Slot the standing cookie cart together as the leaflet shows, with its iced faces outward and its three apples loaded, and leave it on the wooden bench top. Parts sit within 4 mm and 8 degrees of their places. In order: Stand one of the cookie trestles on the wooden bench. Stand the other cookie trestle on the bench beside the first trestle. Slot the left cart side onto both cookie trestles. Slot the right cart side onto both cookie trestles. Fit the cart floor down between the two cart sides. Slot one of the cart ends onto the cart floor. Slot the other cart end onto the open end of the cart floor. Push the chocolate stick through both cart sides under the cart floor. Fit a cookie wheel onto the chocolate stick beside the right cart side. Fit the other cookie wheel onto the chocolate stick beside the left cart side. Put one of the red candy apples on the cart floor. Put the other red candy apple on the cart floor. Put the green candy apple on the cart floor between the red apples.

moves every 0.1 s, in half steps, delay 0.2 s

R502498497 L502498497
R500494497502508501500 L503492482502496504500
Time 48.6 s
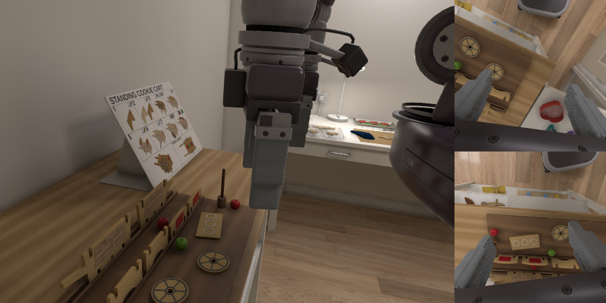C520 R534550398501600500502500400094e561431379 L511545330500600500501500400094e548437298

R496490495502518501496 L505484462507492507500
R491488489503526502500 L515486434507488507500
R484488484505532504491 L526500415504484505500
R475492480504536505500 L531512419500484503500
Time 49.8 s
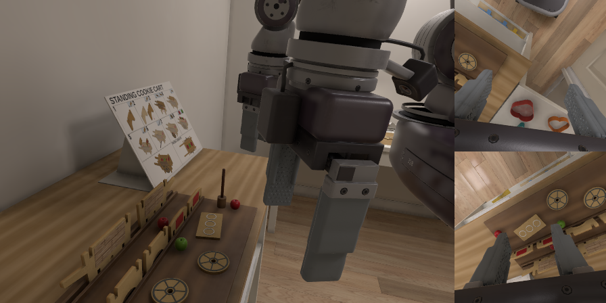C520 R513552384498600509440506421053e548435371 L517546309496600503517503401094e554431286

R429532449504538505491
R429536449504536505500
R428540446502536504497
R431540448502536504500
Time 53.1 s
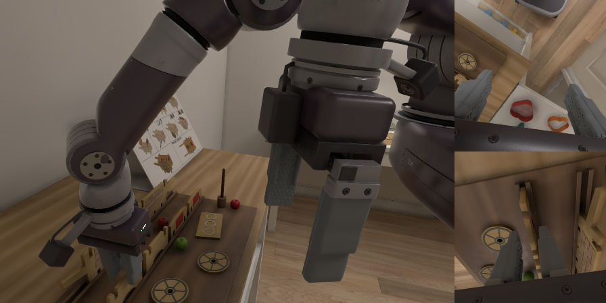C520 R465600351506598521403501524020e507492348 L517546308496600503517503401094e555431286

R503514500
hold
hold
hold
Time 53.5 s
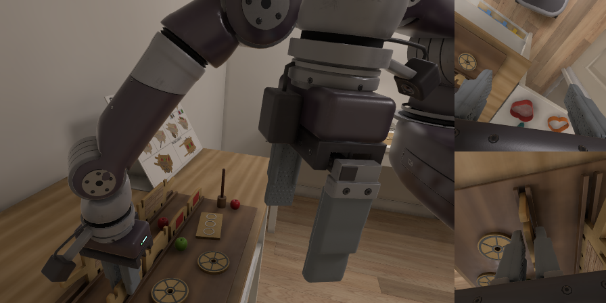C520 R465604351506598521403501524016e507495348 L517546308496600503517503401094e555431286

R503498500500500500496
hold
R500500500499500502497
hold
R503498500500500500497
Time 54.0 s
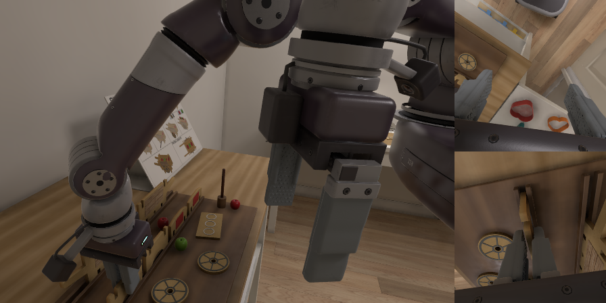C520 R465604351506598521403501524008e507495348 L517546308496600503517503401094e555431286

hold
hold
hold
R499474502500498500500
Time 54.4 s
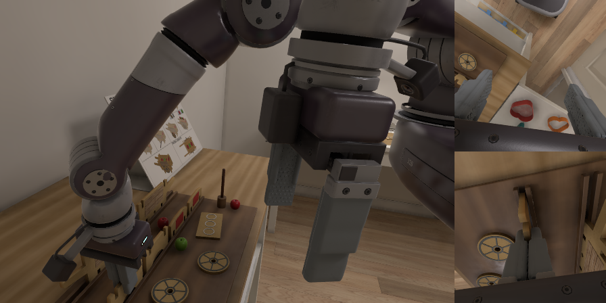C520 R465604351506598521403501524006e507495348 L517546308496600503517503401094e555431286

R493448507500496500506
R482428524500492500500
R476422547500488500500
R480428569500486500500
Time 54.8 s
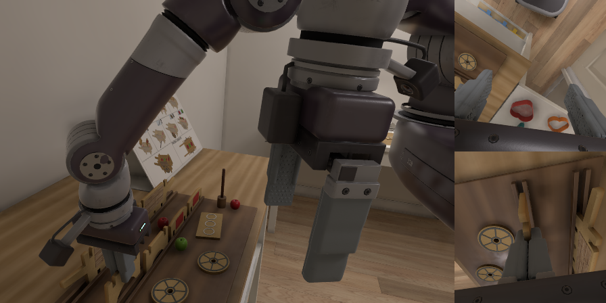C520 R462592355505598521402500520006e507488350 L517546308496600503517503401094e555431286

R491442587503488500500 L502498501
R500456599503490500500
R507468603500490500500
R513474605500490500500
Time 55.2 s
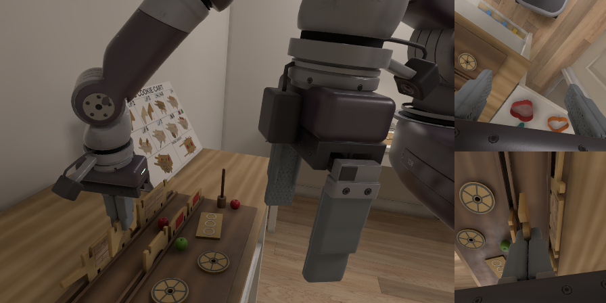C520 R460581374503598521401500511006e509478361 L517546308496600503517503401094e555431286

R517480603503492500500
R519484604503492500500
R521488604502492501500
R523492605502492501500
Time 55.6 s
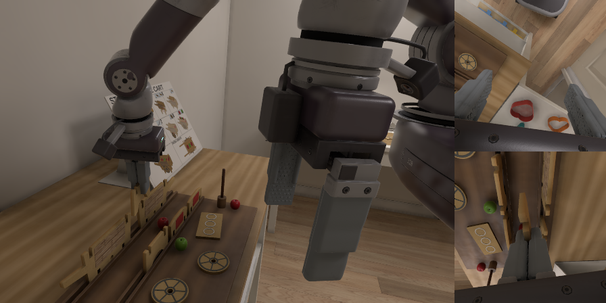C520 R463578394501598521400500505006e511473374 L517546309496600503517503401094e555431286

R525496602501494498500
R527498603501494498500
R530500603502492501500
R531502601502492501500
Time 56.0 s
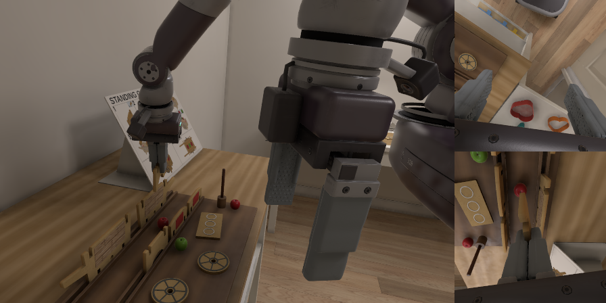C520 R467577416501598521400501500006e515473387 L517546309496600503517503401094e555431286

R531504601502494501500
R531506601503494500500
R534510601503492500500
R535512599502492501500
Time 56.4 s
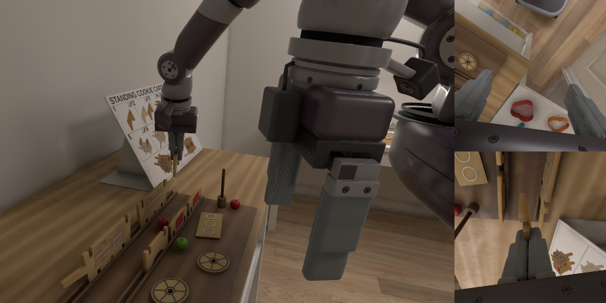C520 R475579441499598521400500493006e519476400 L517546309496600503517503401094e555431286

R537516596502492501500
R541520594503492500500
R544522593502492501500
R546528590502492501500
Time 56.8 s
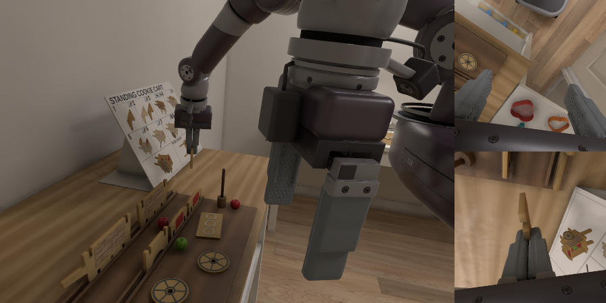C520 R483583463498598521401500487006e524483413 L517546309496600503517503401094e555431286

R547534585502490501500
R552544575503488500500
R556552562501488498500
R551554542500490500500
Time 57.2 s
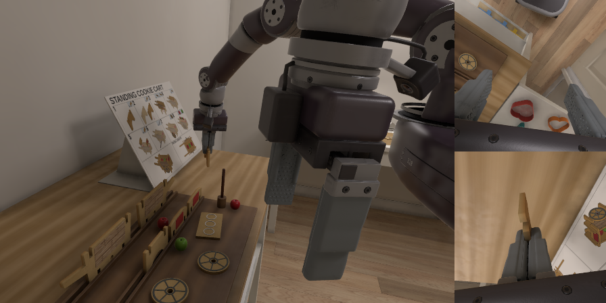C520 R494592480496598520402500479006e531494423 L517546309496600503517503401094e555431286

R540544519502492501500
R524528505502494501500
R508506499
hold
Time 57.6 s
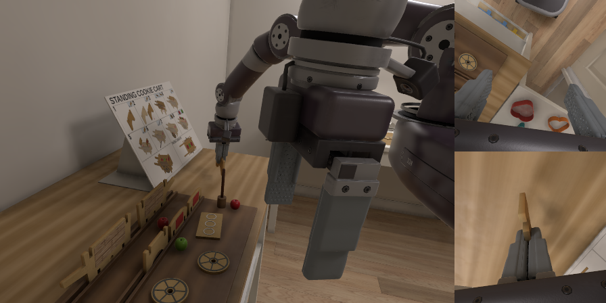C520 R500600485494598520403500474006e536502428 L517546309496600503517503401094e555431286

hold
R504510495
R504520495
R505522496501502498500
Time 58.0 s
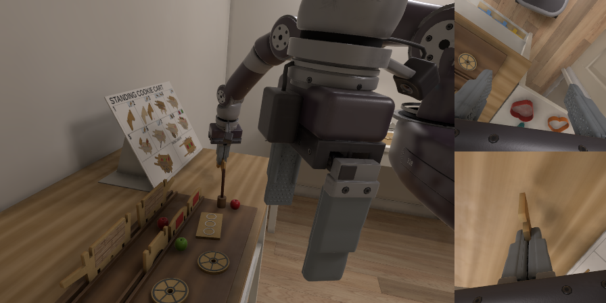C520 R501601485494598520403500474006e536503428 L517546309496600503517503401094e555431286

R504516498
R504512495
R502506497
hold
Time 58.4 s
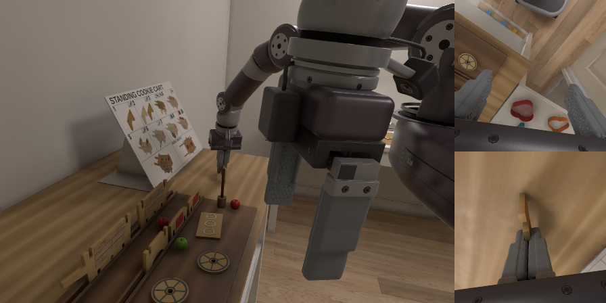C520 R501606484496598520403501475006e536507428 L517546309496600503517503401094e555431286

R501500498
hold
hold
R501500498502500501520
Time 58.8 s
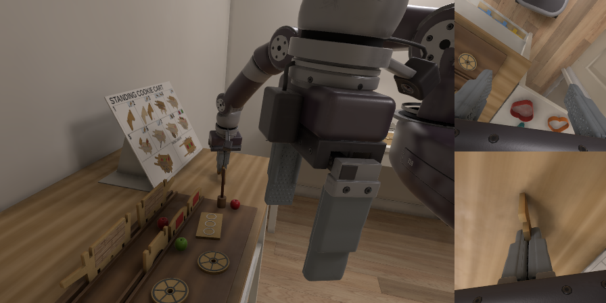C520 R501606484496598520403501475006e536507428 L517546309496600503517503401094e555431286

hold
hold
hold
hold
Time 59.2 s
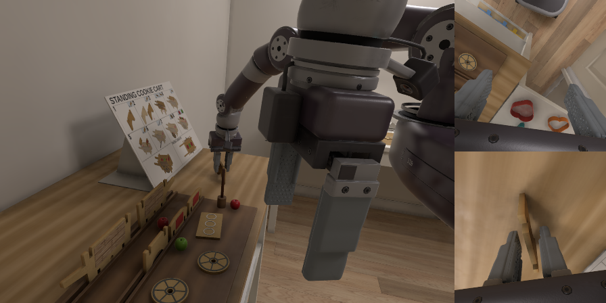C520 R501606484495598521403501475026e536507428 L517546309496600503517503401094e555431286

hold
hold
hold
hold
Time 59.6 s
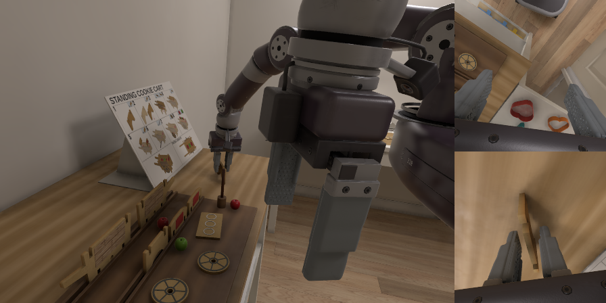C520 R501606484495598521403501475026e536507428 L517546309496600503517503401094e555431286

hold
R504472495
R505444489
R505432466494508498500
R502432440491516496500
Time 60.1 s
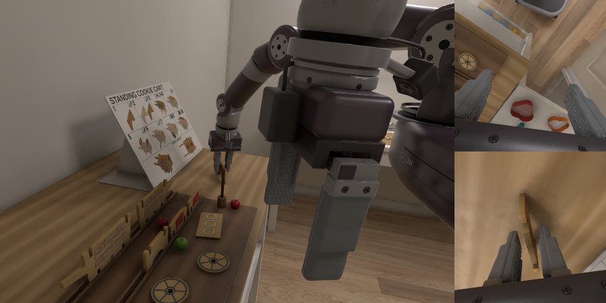C520 R501603484495598521403500475026e536501427 L517546309496600503517503401094e555431286

R496434420489520495500
R492438408490522493503
R490446401492520494500
R486452399492518494500
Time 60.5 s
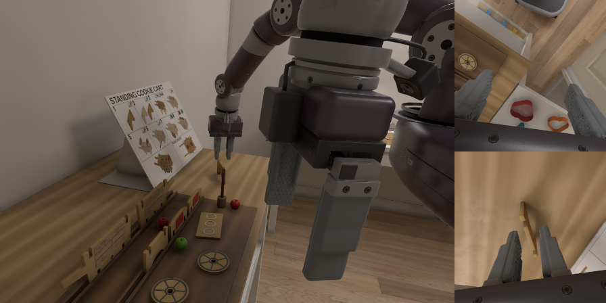C520 R500588469501599515401503488029e533483421 L517546309496600502517503401094e555431286

R484460395495516494500
R483466394495514494500
R479474392496512495500
R478480393499510494503
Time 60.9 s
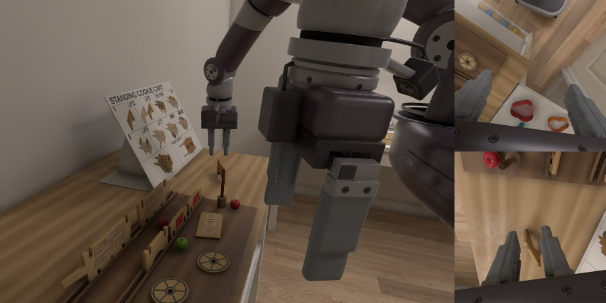C520 R497580450506599512400506498029e529471409 L517546309496600502517503401094e555431286

R477488392501508496500
R475492391500508497500
R473500394501508498500
R470506395503506500500
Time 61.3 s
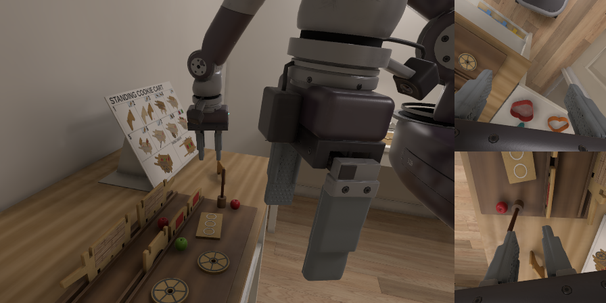C520 R491577425510599512401509506032e524466396 L517546309496600503517503401094e555431286

R467512395504506501500
R463516397504506501500
R461526400505508504500
R461534403505510506500
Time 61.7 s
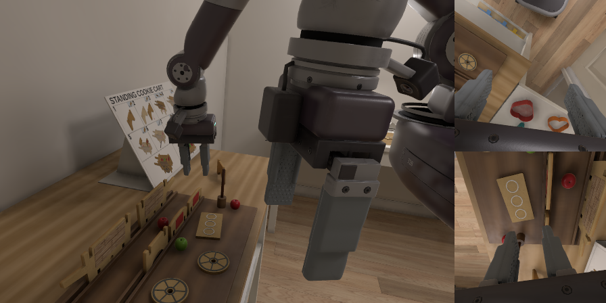C520 R485579406511598515401510510032e518467382 L517546309496600503517503401094e555431286

R459540406506512509500
R461542413505512511500
R466540427503512510500
R474534444501510508500
